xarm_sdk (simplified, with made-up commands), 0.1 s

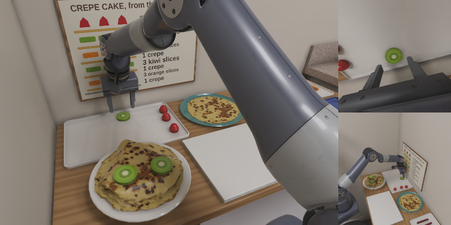R 709 -43 52, 19 -7 -98, 32 95 0, 62. Base. Camera 107 256 437, 64 -55 -53, -65 -76 -1
arm.set_servo_cartesian([709.2, -42.8, 52.2, -179.8, 11.7, 161.6])
arm.set_gripper_position(482)
base.move(0.0, 0.0, 0.0)

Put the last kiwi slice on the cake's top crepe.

arm.set_servo_cartesian([709.1, -43.0, 51.9, -179.8, 11.9, 161.6])
base.move(0.2, -0.1, 0.0)
